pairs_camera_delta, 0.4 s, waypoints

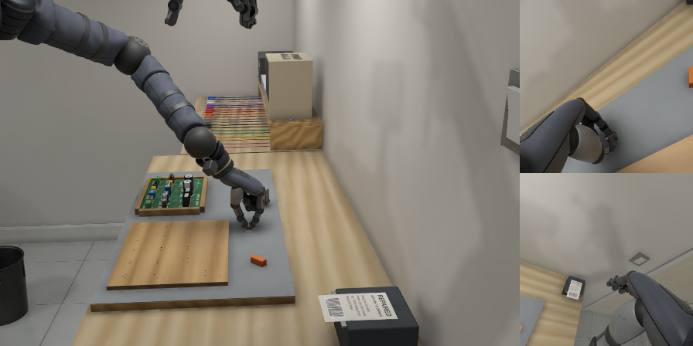R -71 -220 786, 2 94 34, 96 8 -26, 96, tips 15 -12 123, 21 106 124, 4 106 125, -13 107 122, -28 104 102. L -26 115 1312, 1 94 34, -99 5 -9, 0, tips 15 -37 124, 16 -55 125, 7 -44 69, -10 -41 61, -22 -40 55. Camera 585, -2 -94 -34

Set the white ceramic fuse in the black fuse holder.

R: position x=+0 y=+0 z=+0 rotation rx=+0.0 ry=-0.1 rz=+0.0 | L: position x=+0 y=-2 z=-1 rotation rx=+0.0 ry=+0.7 rz=+0.0 thumb thumb_x=+1 thumb_y=-3 thumb_z=-1 index index_x=+0 index_y=+2 index_z=-1 middle middle_x=+0 middle_y=+0 middle_z=+0 ring ring_x=+0 ring_y=+0 ring_z=+0 little little_x=+0 little_y=+0 little_z=+0
